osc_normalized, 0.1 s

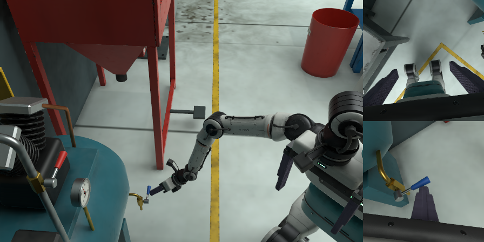R 341 -707 261, 48 -52 -71, -88 -24 -41, 0. L 371 -39 982, 0 0 -100, 0 -100 0, 128. Camera 832 85 1596, -47 -55 -68, -76 65 0

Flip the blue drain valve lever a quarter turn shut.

[0.000, 0.000, 0.000, 0.000, 0.000, 0.000, 1.00, 0.000, 0.000, 0.000, 0.000, 0.000, 0.000, -1.00]
